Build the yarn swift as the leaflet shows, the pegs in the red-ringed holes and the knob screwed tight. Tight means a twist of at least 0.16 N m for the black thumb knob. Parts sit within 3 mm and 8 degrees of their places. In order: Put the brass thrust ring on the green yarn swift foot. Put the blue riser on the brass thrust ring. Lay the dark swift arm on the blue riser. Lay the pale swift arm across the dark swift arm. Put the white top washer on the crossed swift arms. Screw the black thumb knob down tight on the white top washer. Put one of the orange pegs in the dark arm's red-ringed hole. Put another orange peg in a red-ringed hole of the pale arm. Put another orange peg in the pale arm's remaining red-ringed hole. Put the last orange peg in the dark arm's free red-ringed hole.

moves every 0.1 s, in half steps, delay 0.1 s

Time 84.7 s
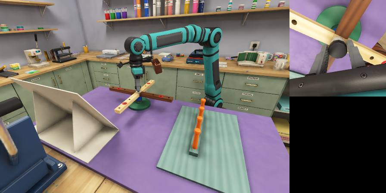C528 R487585430500600499477501597035

R504496501500510500500
R504496501500534500500
R504496501500568500500
R504496501500602500500
R504496501500626500500
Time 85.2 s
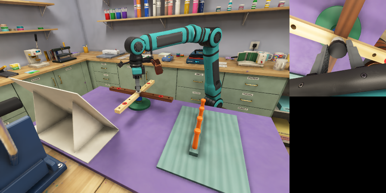C528 R487585430500600500493500600034

R504496501500640500500
R504496501500644500500
R504496501500644500500
R504496501500644500500
R506496500500644500500
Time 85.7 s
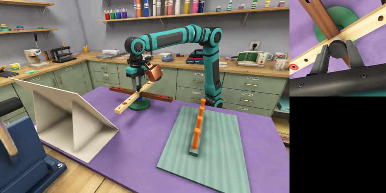C528 R487585430500600500578500562034

R506496500500644500500
R506496500500642500500
R506496500500642500500
R506496498500642500500
R506496498500644500500
